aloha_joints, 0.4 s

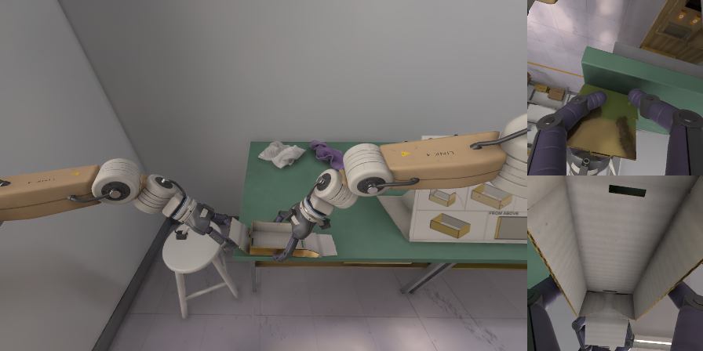R joints 108 20 -116 102 -36 11 -7, 402 -28 17, 2 50 -86, -100 -5 -5, 73, tips 0 -47 146, 0 43 146. L joints 91 41 -99 103 -38 17 -6, 409 81 28, 0 -72 -69, 95 21 -22, 23, tips 0 23 145, 0 -17 144. Torso joints 384. Base. Camera 122 2 467, 79 1 -61, 1 -100 0
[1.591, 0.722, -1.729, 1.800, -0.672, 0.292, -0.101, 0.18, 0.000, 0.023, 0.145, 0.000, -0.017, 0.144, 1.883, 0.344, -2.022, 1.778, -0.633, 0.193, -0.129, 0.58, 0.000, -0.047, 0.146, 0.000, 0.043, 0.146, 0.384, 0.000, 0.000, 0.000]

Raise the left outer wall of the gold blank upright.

[1.542, 0.720, -1.611, 1.810, -0.727, 0.289, 0.425, 0.34, 0.000, 0.027, 0.146, 0.000, -0.032, 0.148, 1.874, 0.343, -2.026, 1.775, -0.629, 0.184, -0.137, 0.47, 0.000, -0.045, 0.146, 0.000, 0.041, 0.146, 0.384, 0.000, 0.000, 0.000]
